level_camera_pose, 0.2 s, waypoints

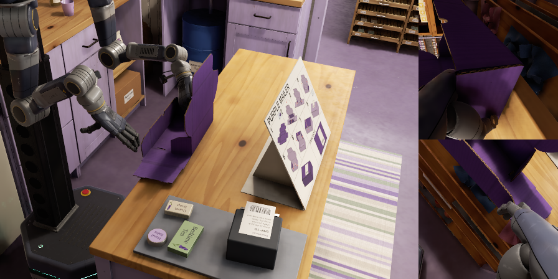R -277 853 1151, -27 96 9, 96 27 -1, 96, tips 15 -36 106, 21 130 107, 4 130 108, -13 131 104, -30 124 85. L 8 887 1373, 70 69 -18, 32 -8 94, 4, tips 15 -39 123, 21 -59 124, 3 -57 126, -13 -57 121, -27 -57 109. Base. Camera 1810, 2 59 81, 100 -4 0
R431713538473596509596527499096t500500500i500500500m500500500r500500500l500500500 L502722593570569482532492594004t500500500i500500500m500500500r500500500l500500500 B500500500

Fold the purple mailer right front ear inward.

R440714536474596509597526500096l500501499 L502723593570569482532492594000t504475487i500511496m501510495r501502499
